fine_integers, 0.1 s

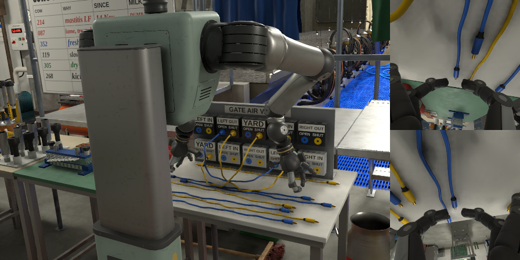R 519 -259 43, 6 -37 -93, 100 -2 7, 22, tips 0 -21 129, 23 102 129, 0 19 130, -23 102 129. L 517 293 45, 7 36 -93, -100 -3 -9, 22, tips 0 21 128, 23 -103 129, 0 -19 130, -23 -101 130. Base. Camera -842 -633 668, 83 49 -27, 50 -87 -6
51907,-25913,4289,20230,19505,-3080,2175,0,-2076,12871,2303,10217,12928,0,1869,13025,-2303,10233,12915,51698,29324,4479,-20335,19406,2874,2208,0,2068,12847,2303,-10264,12910,0,-1911,13030,-2303,-10134,13035,0,0,0

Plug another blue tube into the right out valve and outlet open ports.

51988,-25792,3006,20140,19593,-3071,2170,0,-2089,12943,2303,10238,12909,0,1858,13033,-2303,10240,12906,51771,29441,3084,-20426,19327,2907,2187,0,2056,12852,2303,-10181,12936,0,-1895,13030,-2303,-10384,12789,-19,-3,1
